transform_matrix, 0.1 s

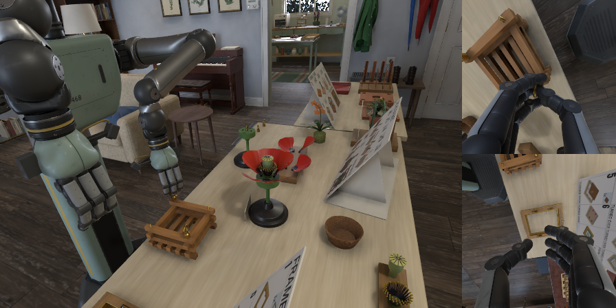R 526 -372 322, 0 0 -100, 99 -12 0, 20, tips 0 -20 145, 23 18 147, 0 18 146, -23 18 147. L 428 -48 113, 17 -11 -98, -81 55 -21, 0, tips 0 1 142, 23 3 143, 0 -6 147, -23 4 143. Base. Camera 919 -588 607, -39 79 -48, 91 41 -7
right matrix: 0.116 0.993 0.001 0.526 0.993 -0.116 -0.001 -0.372 -0.001 0.001 -1.000 0.322; gripper: 0.020; thumb: 0.000 -0.020 0.145; index: 0.023 0.018 0.147; middle: 0.000 0.018 0.146; ring: -0.023 0.018 0.147
left matrix: -0.560 -0.810 0.175 0.428 -0.829 0.548 -0.112 -0.048 -0.005 -0.208 -0.978 0.113; gripper: 0.000; thumb: 0.000 0.001 0.142; index: 0.023 0.003 0.143; middle: 0.000 -0.006 0.147; ring: -0.023 0.004 0.143
base: 0.000 0.000 0.000

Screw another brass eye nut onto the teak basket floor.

right matrix: 0.116 0.993 0.000 0.526 0.993 -0.116 0.000 -0.372 0.000 0.000 -1.000 0.321; thumb: 0.000 -0.019 0.145; ring: -0.023 0.018 0.146
left matrix: -0.560 -0.810 0.173 0.428 -0.829 0.548 -0.112 -0.048 -0.004 -0.206 -0.979 0.113; thumb: 0.000 -0.008 0.138; index: 0.023 0.003 0.144; middle: 0.000 0.003 0.143
